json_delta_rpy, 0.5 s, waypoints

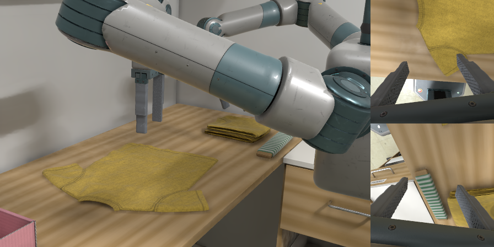R 501 -361 971, -30 -22 -93, 88 -45 -17, 94. L 525 108 1027, 1 1 -100, 21 -98 0, 94. Base. Camera -93 1068 1372, 46 -84 -29, -87 -49 4

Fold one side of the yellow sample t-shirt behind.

{"right": {"position": {"x": 13.5, "y": 64.3, "z": -45.2}, "rotation": {"roll": 4.3, "pitch": -11.5, "yaw": -26.5}, "grip": 0.55}, "left": {"position": {"x": -56.7, "y": -54.0, "z": -76.7}, "rotation": {"roll": -0.2, "pitch": 0.3, "yaw": 12.6}, "grip": 0.55}}
